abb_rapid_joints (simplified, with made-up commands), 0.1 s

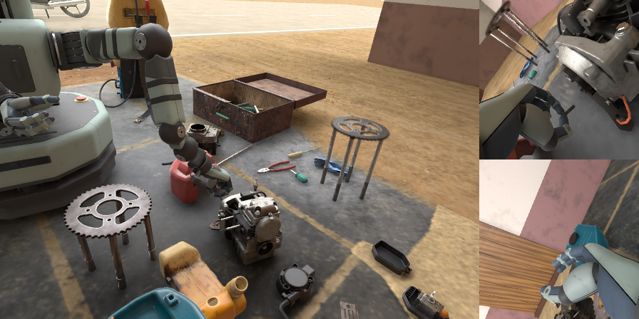R joints 60 7 90 121 -79 62 -64, 472 110 423, 48 83 29, 86 -37 -37, 34, tips 13 16 105, 19 63 105, 6 62 105, -9 34 55. L joints 110 29 1 92 39 11 52, 447 496 69, 5 1 -100, -13 -99 -1, 0, tips 15 -30 90, 16 -46 92, 5 -37 53, -9 -36 48. Torso joints 17. Camera 1103 145 646, -73 46 -51, 50 86 6
T_ROB_R: MoveAbsJ [60.4,7.4,89.6,121.4,-79.1,62.1,-63.9], v10, fine, tool0;
T_ROB_R: g_MoveTo 33.7;
T_ROB_R: Set_thumb [12.5,16.2,104.7];
T_ROB_R: Set_index [19.4,62.7,105.2];
T_ROB_R: Set_middle [5.6,62.4,105.2];
T_ROB_R: Set_ring [-8.5,33.9,55.2];
T_ROB_L: MoveAbsJ [109.9,29.5,1.3,92.4,39.1,11.0,52.2], v10, fine, tool0;
T_ROB_L: g_MoveTo 0.0;
T_ROB_L: Set_thumb [15.0,-29.8,90.3];
T_ROB_L: Set_index [16.4,-46.0,92.0];
T_ROB_L: Set_middle [5.5,-37.4,53.5];
T_ROB_L: Set_ring [-8.5,-35.8,47.9];
Set_torso [17.1];

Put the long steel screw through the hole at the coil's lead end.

T_ROB_R: MoveAbsJ [60.4,7.4,89.7,121.4,-79.1,62.2,-63.9], v10, fine, tool0;
T_ROB_R: g_MoveTo 33.5;
T_ROB_R: Set_thumb [12.2,15.6,104.7];
T_ROB_R: Set_index [19.4,62.5,105.1];
T_ROB_R: Set_middle [5.6,62.3,105.2];
T_ROB_R: Set_ring [-8.5,33.9,54.6];
T_ROB_L: MoveAbsJ [118.4,30.0,-0.8,96.5,40.6,8.2,49.6], v400, fine, tool0;
T_ROB_L: Set_thumb [15.2,-34.9,88.2];
T_ROB_L: Set_index [17.1,-40.1,88.7];
T_ROB_L: Set_middle [5.4,-37.6,54.2];
T_ROB_L: Set_ring [-8.5,-35.8,47.8];
